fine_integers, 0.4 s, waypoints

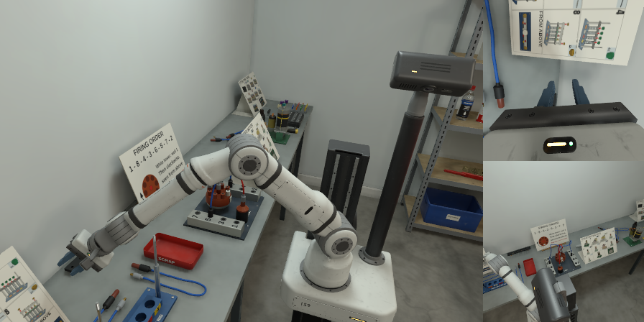R 392 -698 987, 19 -72 -67, 18 -64 75, 34. Base. Camera 953 -61 1716, -86 -24 -45, -30 95 6
39199,-69765,98737,22811,3099,1298,3436,0,0,0

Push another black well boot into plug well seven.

38326,-69182,91980,25232,1697,-4385,3436,16,-2,-5
